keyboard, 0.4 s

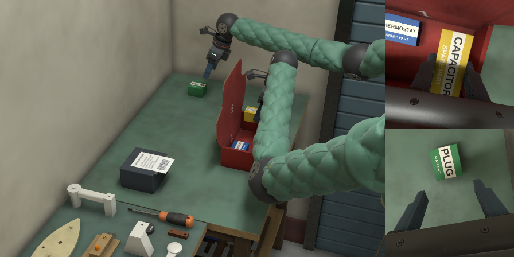R 65 992 1908, -30 95 13, 37 -1 93, 70. L 220 992 1594, -31 95 11, 34 0 94, 39. Camera 1902, 0 55 84, 100 0 0

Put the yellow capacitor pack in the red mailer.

R> a1 f1 L> f62 x2
